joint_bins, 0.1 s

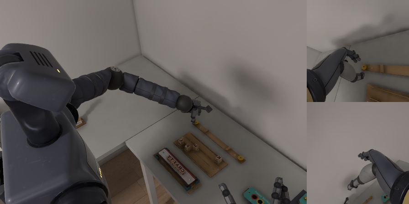R joints -22 35 38 142 -100 32 -117, 418 -277 1305, 50 87 3, 85 -50 20, 96, tips 15 -12 123, 21 106 124, 4 106 125, -13 107 122, -28 104 102. L joints 61 39 -90 73 29 -67 99, 632 322 880, 3 3 -100, -74 -68 -4, 42, tips 15 -18 124, 24 -75 125, 6 -76 125, -10 -40 66, -21 -39 59. Torso joints 830. Camera 145 -516 1878, 24 70 -67, 90 -42 -12

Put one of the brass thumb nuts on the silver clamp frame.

128 128 128 128 128 128 128 255 128 128 128 128 128 128 128 128 128 128 128 128 128 128 128 127 126 128 123 128 131 127 111 128 128 128 128 128 128 128 128 128 128 128 128 128 128 128 128
